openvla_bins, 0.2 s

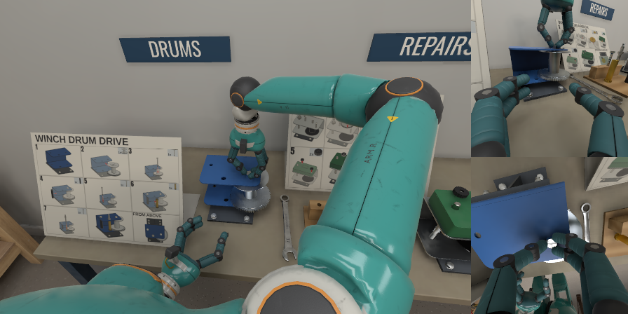R 35 40 724, 5 76 65, 96 14 -24, 6, tips 0 -11 143, 12 12 144, -12 10 144. L -65 185 665, 53 -58 62, 85 32 -42, 62, tips 0 40 146, 12 -39 147, -12 -39 147. Base. Camera 648, -6 -75 -66

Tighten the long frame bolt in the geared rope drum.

128 128 128 128 128 128 0 128 137 121 128 120 123 128 121 124 128 128 128 128 128 128 127 128 128 128 128 128 128 128 128 128 128 128 128
